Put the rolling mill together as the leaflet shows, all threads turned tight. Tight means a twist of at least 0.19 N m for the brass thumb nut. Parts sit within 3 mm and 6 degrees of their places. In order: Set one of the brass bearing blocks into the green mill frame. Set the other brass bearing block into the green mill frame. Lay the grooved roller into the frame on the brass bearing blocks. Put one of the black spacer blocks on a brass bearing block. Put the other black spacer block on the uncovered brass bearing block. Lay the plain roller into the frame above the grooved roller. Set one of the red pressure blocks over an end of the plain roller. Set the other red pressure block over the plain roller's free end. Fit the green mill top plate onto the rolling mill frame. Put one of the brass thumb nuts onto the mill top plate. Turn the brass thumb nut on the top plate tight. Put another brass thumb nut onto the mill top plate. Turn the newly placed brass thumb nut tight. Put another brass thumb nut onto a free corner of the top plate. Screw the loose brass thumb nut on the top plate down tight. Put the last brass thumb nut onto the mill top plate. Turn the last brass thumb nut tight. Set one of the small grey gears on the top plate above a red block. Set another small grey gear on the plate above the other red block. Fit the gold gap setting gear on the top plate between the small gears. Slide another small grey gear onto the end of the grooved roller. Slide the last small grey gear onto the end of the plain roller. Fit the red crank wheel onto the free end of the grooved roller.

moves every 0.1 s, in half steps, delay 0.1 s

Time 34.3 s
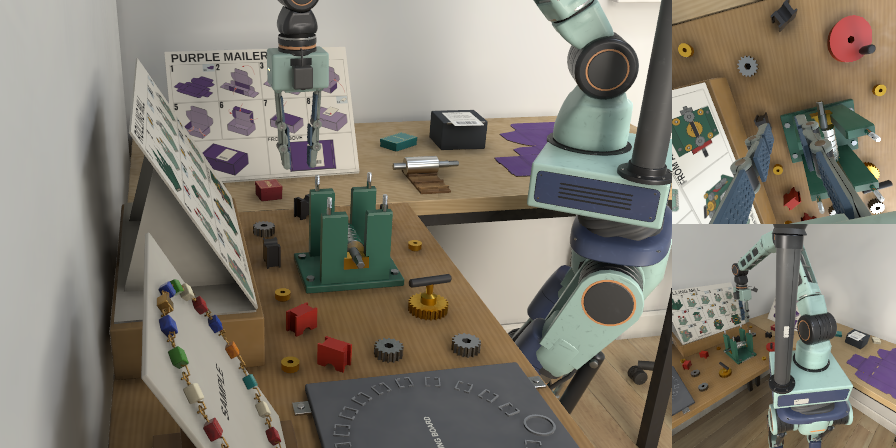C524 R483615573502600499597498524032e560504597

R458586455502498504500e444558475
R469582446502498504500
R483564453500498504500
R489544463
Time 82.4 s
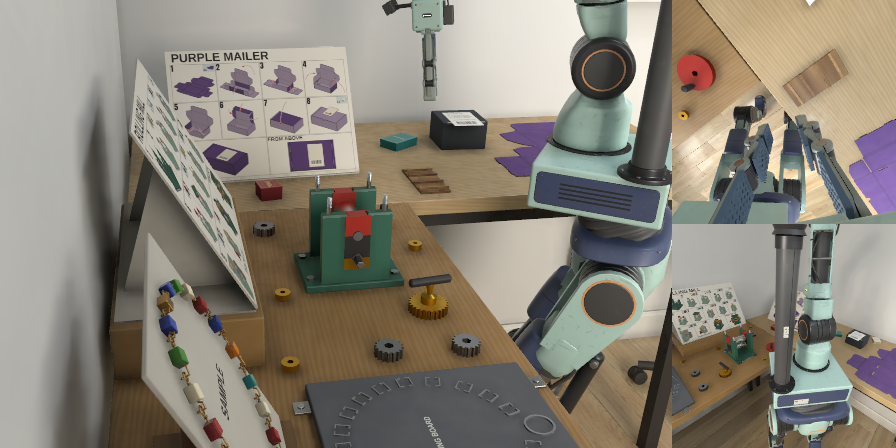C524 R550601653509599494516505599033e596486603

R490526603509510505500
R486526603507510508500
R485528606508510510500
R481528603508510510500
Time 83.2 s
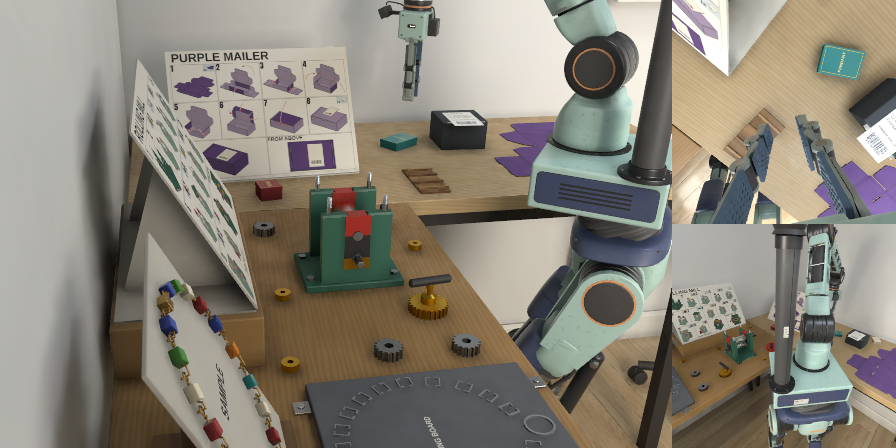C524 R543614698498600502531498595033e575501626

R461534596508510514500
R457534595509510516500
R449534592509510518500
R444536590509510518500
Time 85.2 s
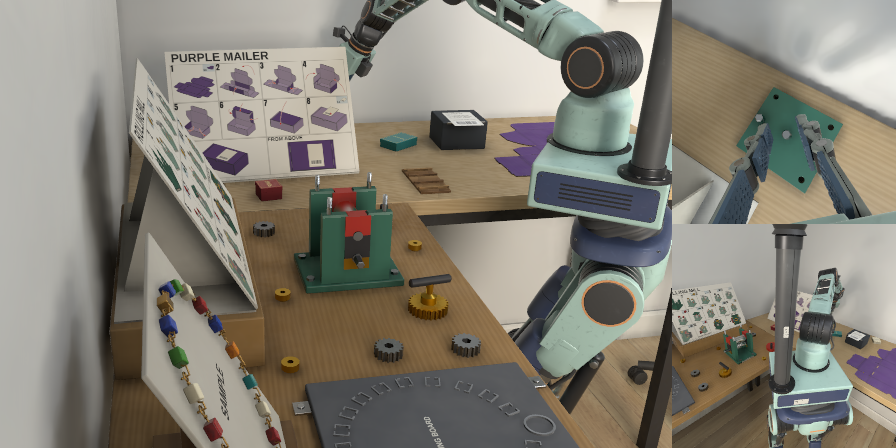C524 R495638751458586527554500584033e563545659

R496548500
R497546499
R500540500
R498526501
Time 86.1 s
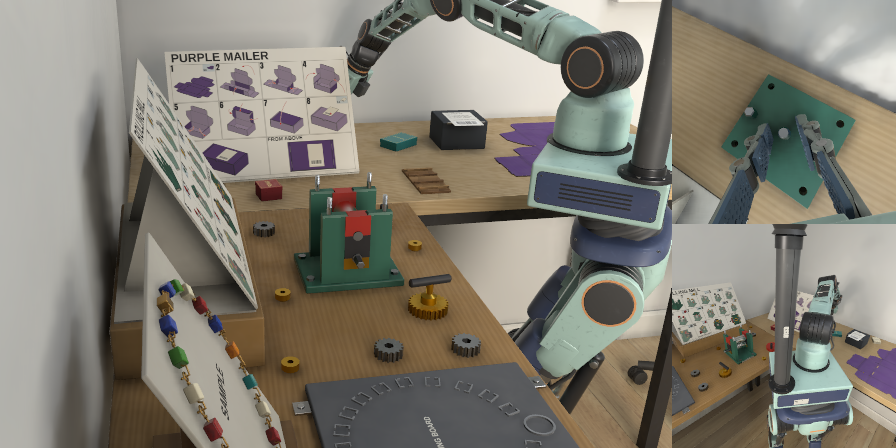C524 R494651751458587527554500584033e562554661

hold
hold
hold
hold
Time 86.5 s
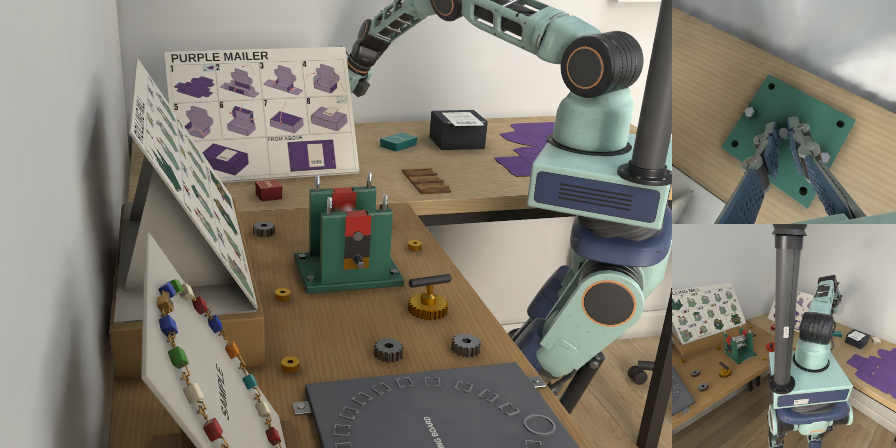C524 R494651751458587527554500584013e562554661

hold
hold
R512480502497502497500
R528458504493502492500
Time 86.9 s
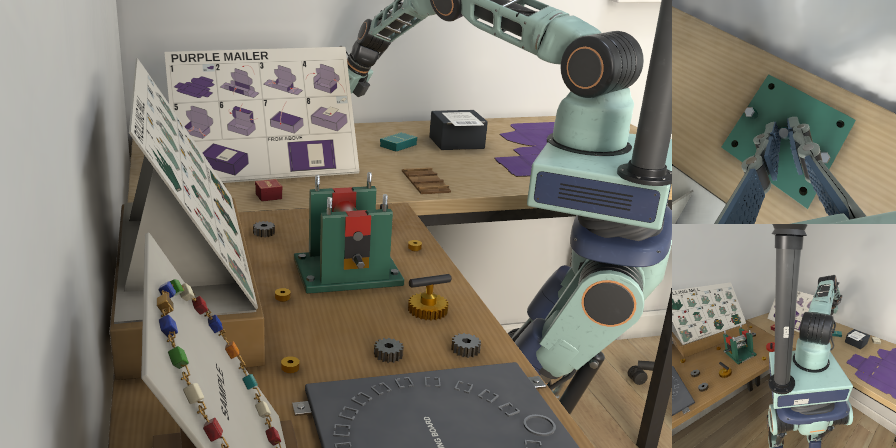C524 R494651751459587527554500584013e562553661

R545430505488504487500
R564414504485508485500
R572414497484508483500
R574416485486508482500
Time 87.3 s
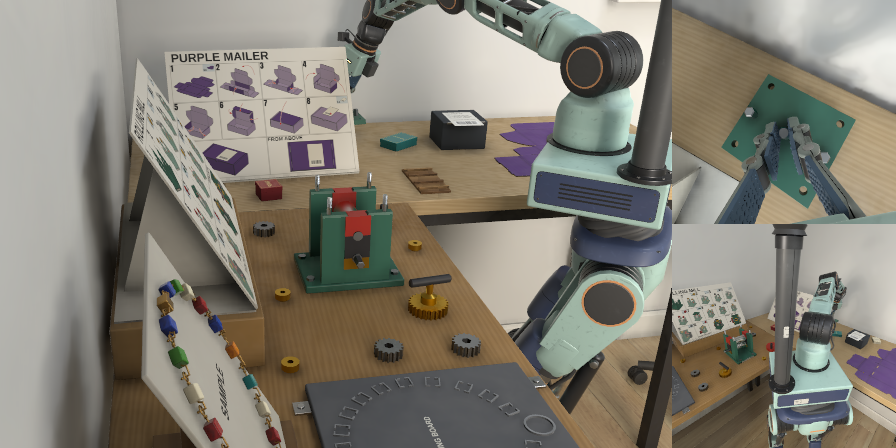C524 R506637751469593519558503581013e565547662

R574418470486508482500
R571420458487508484500e504436472
R568426444487508484500
R561434432488506486500
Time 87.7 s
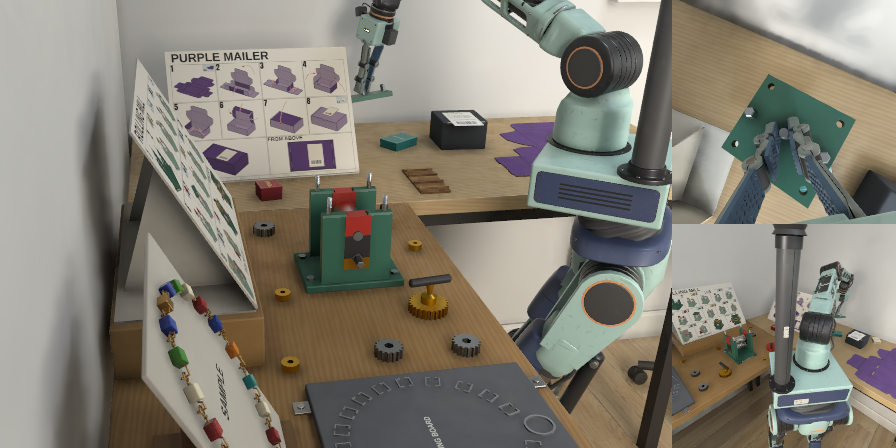C524 R520622746481598512563503578013e566537658

R556442421489506485500
R552450410490508487500
R542460403493508488500
R535466399493506488500
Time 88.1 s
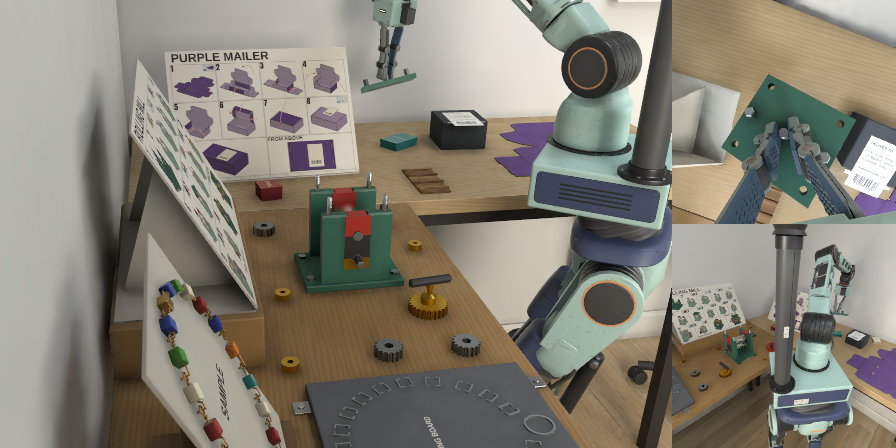C524 R532610730492600505568502574013e567520645

R529472395494506490500
R523480391494506491500e507446422
R517486389496506491500
R512492387497506493500
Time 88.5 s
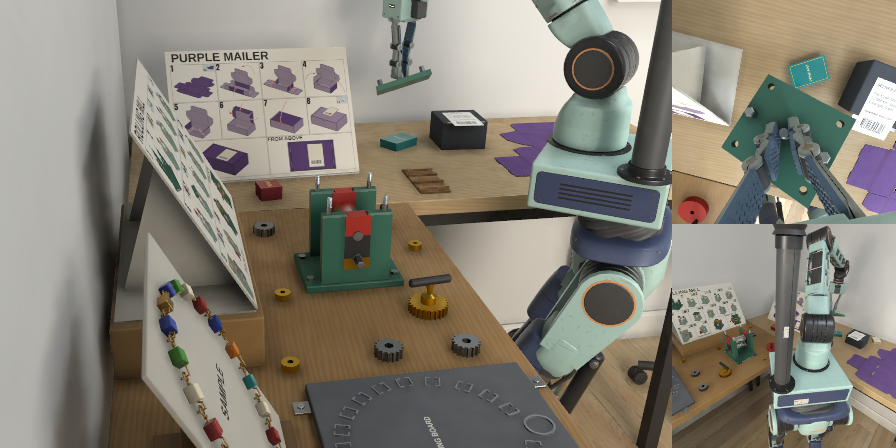C524 R539605708499600502571499570013e569506628

R507498389498506494500
R502502389498506496500
R497506387500506496500
R492508386501506497500
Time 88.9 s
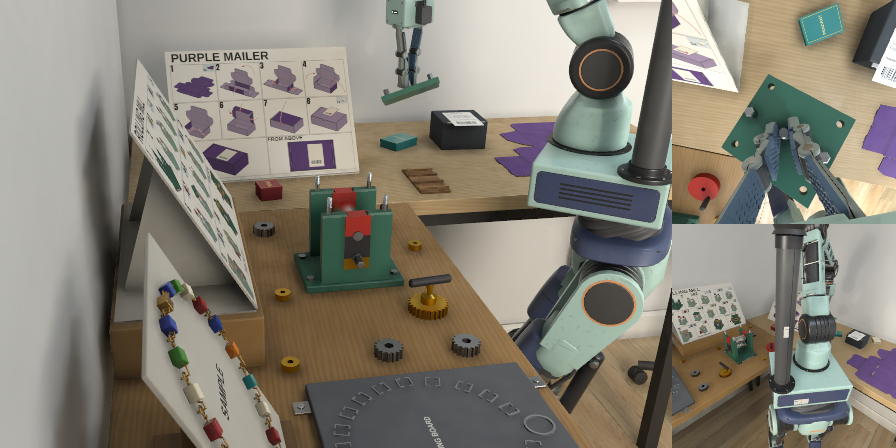C524 R541605684503600502575496566013e575496611

R488512392504506498500
R483518395504508500500
R477522395505506502500
R474524398505506502500e518492458
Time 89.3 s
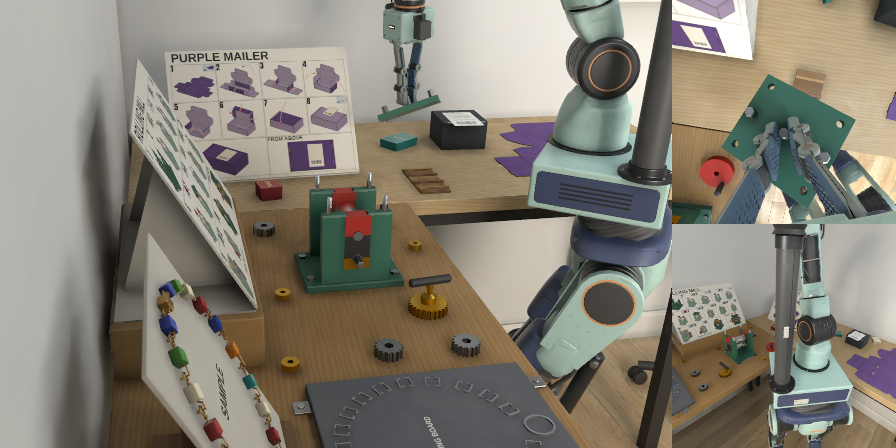C524 R538608660504600506578493562013e583490599

R468528401506506504500e509496458
R463532403509506505500e500500459
R456534408509506507500e488506455
R452538414510506509500
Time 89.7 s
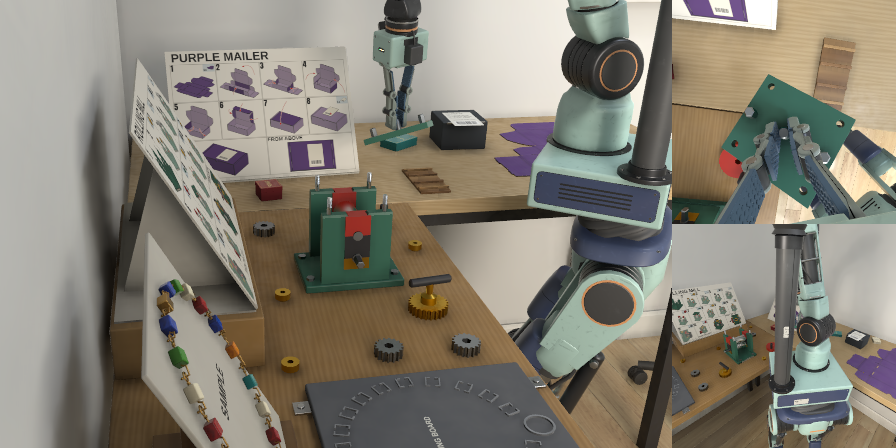C524 R531615638501599513581492558013e586489589

R445544423513506510500
R437546431513506512500
R428550441514506514500
R422554452515506515500
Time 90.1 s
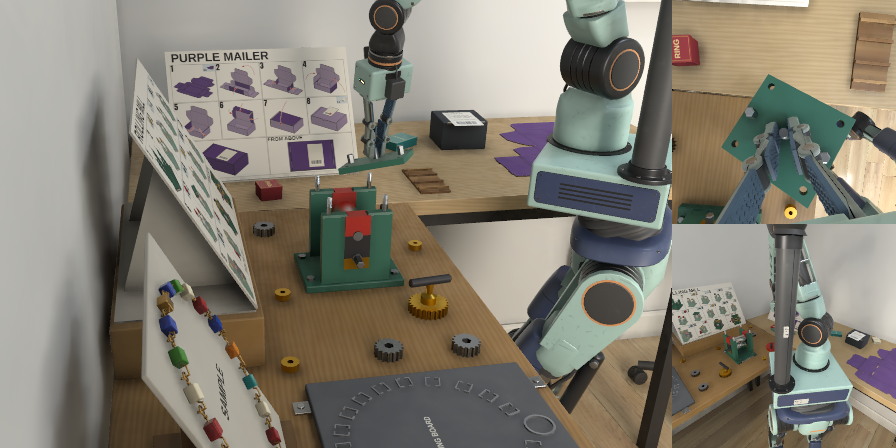C524 R519625620494597523584492553013e578494576

R415556468517506515500
R413554484518506517500
R416552500516506519500
R422548510516506519500
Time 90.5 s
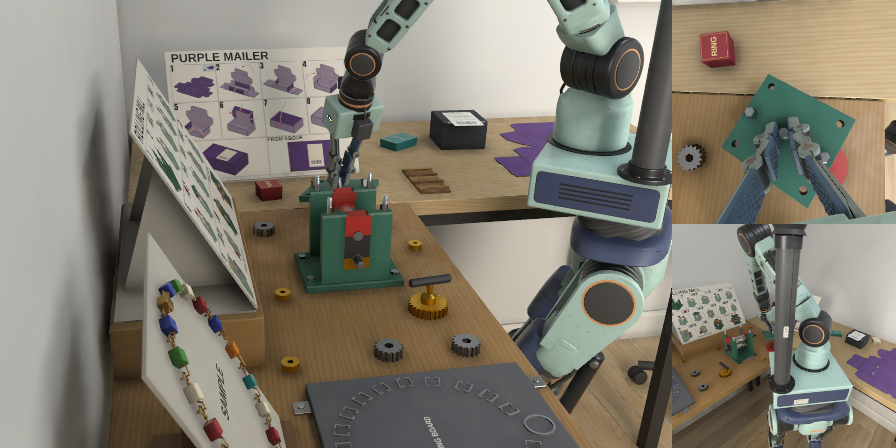C524 R501638612485592536587495548013e564509559

R445540514512504513500
R470532510507502508500
R488522507
R497518503501500502513
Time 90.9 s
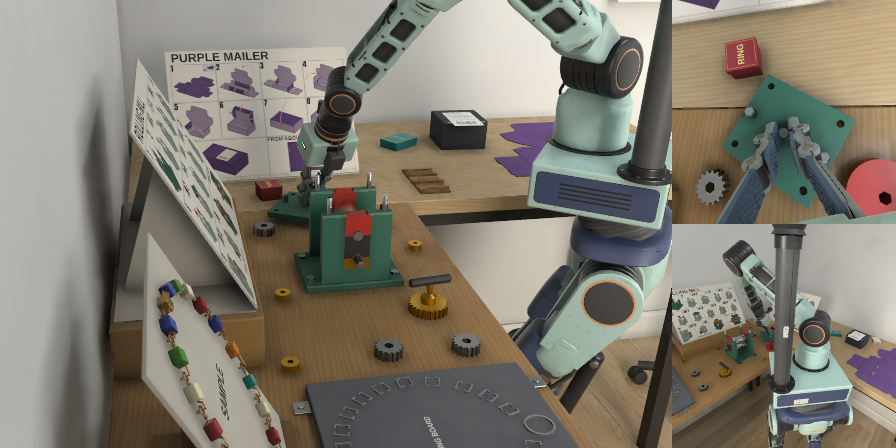C524 R489649614478587545589500545013e555524550

R501510502
R503506501
hold
hold
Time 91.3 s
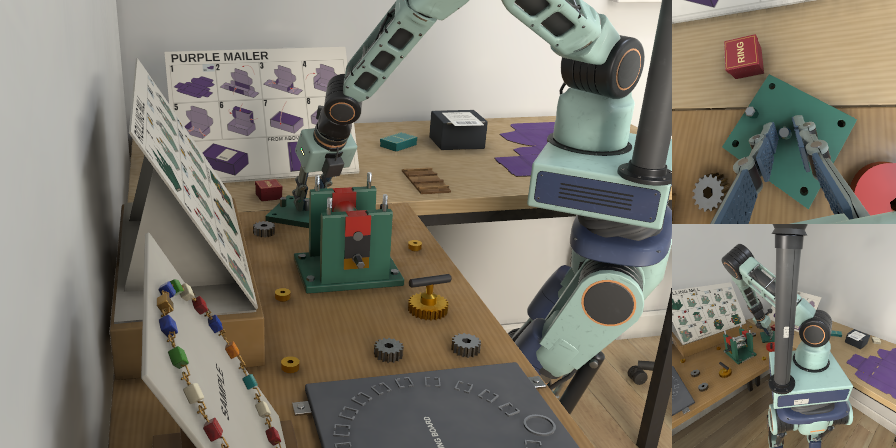C524 R488650614476586545589501545025e554526550

hold
R503482503499500498500
R503462503498496496500
R503464501492482486500
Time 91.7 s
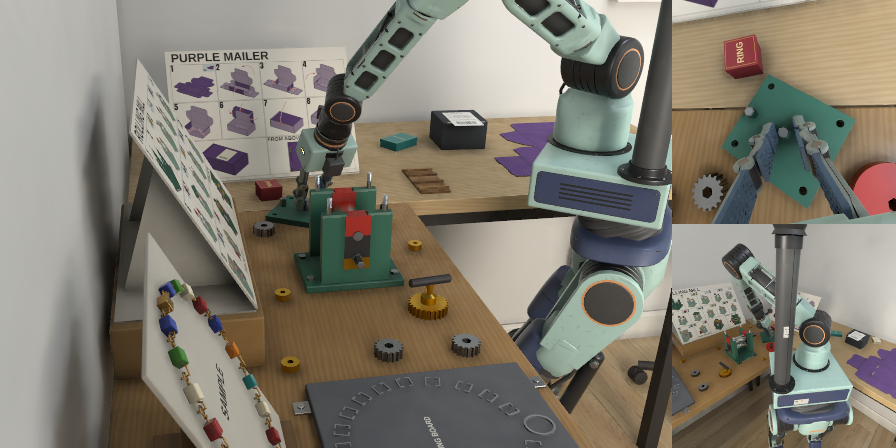C524 R488649614477586545589500545026e555524550

R501482502485468474500
R497492503481458469500
R499494503479454470540
R499492503478454472540
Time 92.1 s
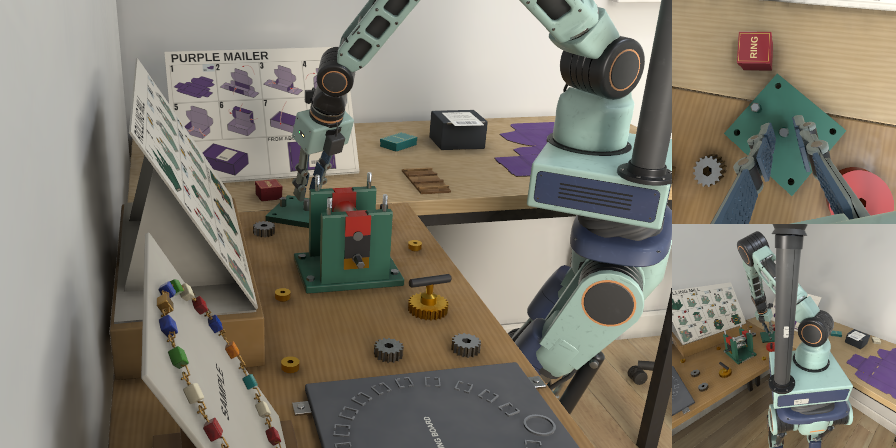C524 R488644615483593532577492563026e554514567

R497494503477454475540
R497496503475454480540
R497496503476456484540
R499498503480466489540
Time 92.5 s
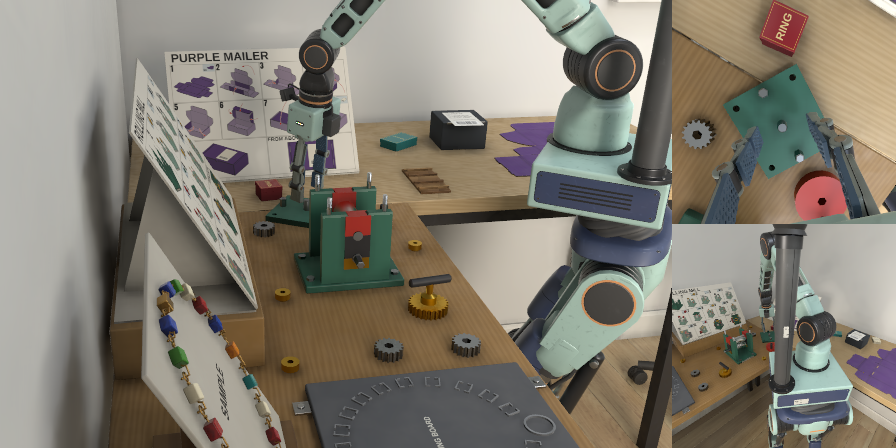C524 R488643615494599512548492587067e552511589

R498500501485478491540
R500500500491488495540
R500502500497496499528
hold
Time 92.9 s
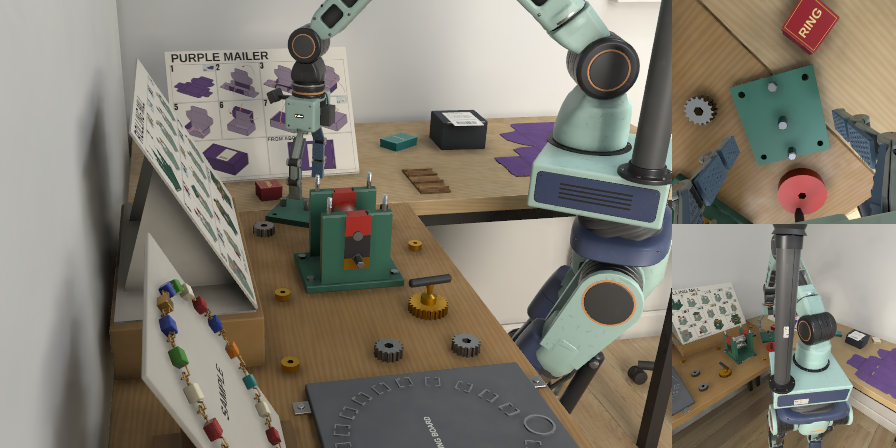C524 R488643616500600500531500595124e551513599

hold
hold
hold
R502520499
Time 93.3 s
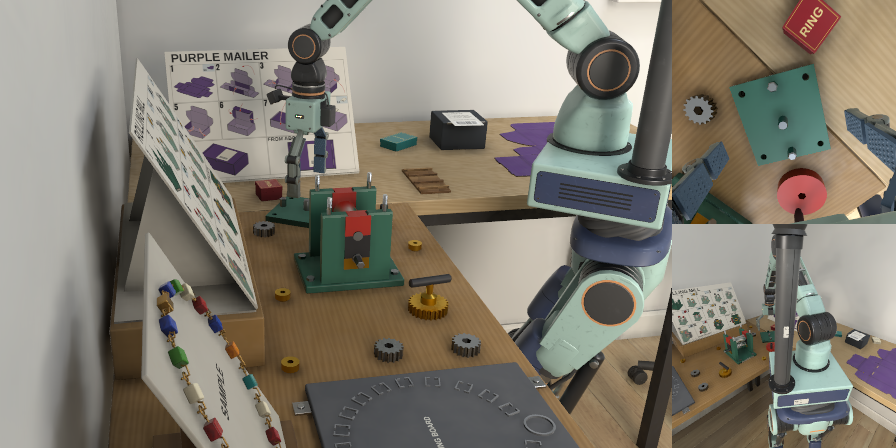C524 R488643616500600500531500595138e551513599

R501542497
R501554497
R499552498
R500544500
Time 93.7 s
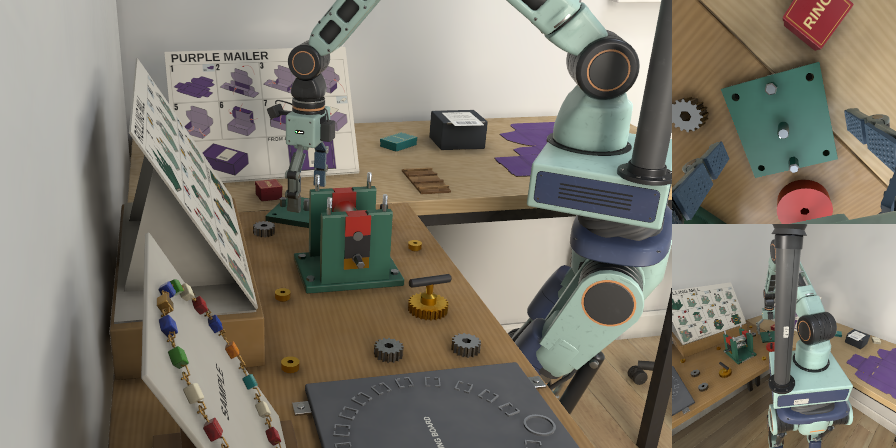C524 R488652615500600500531500595137e547517600

R498530501500500500500
R500516500
hold
hold
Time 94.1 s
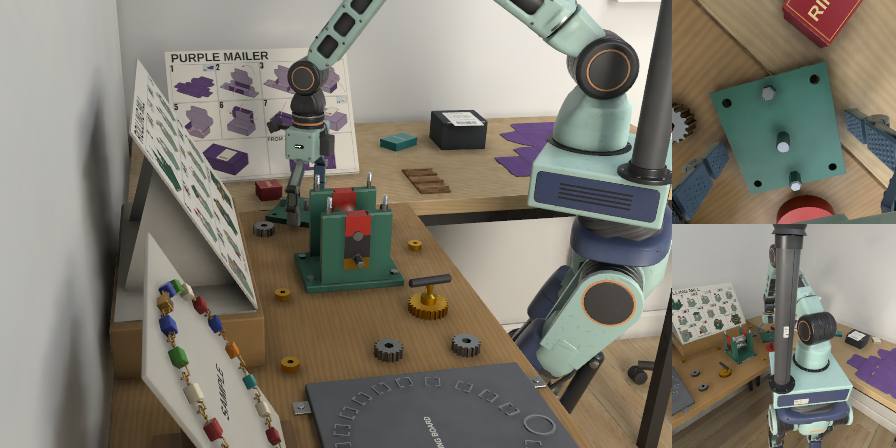C524 R488658615500600500531500595138e544521600

R500500500500500500460
R500500500500500500460
R500500500500500500460
R500500500500500500460
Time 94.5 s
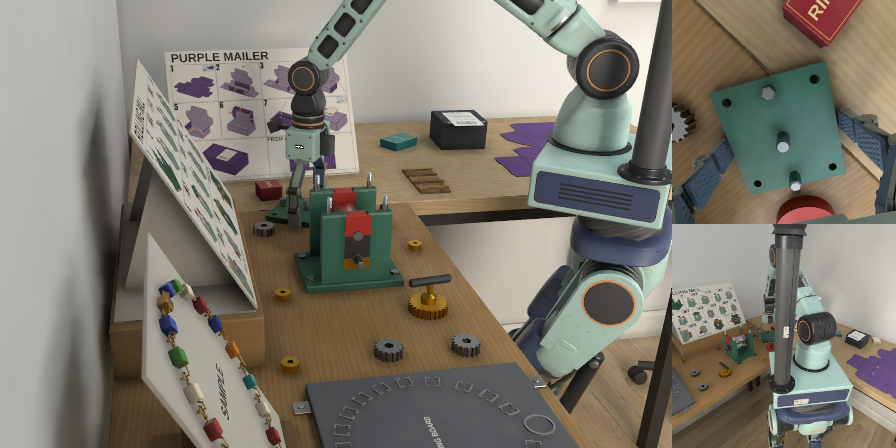C524 R488658615500600500531500595120e544521600

R500500500500500500490
R500500500500500500490
R500500500500500500490
hold
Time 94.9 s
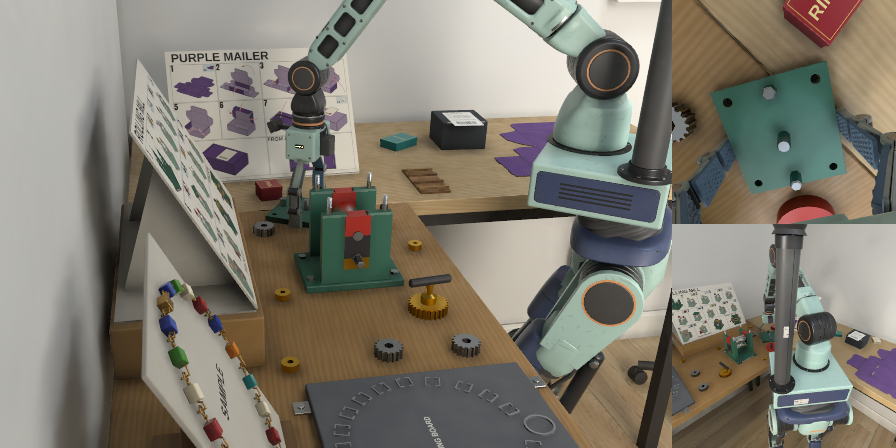C524 R488658615500600500531500595119e544521600

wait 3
R500480500500506500500
R499460498500512500500
R500436494500522500500
R504422490500530500500
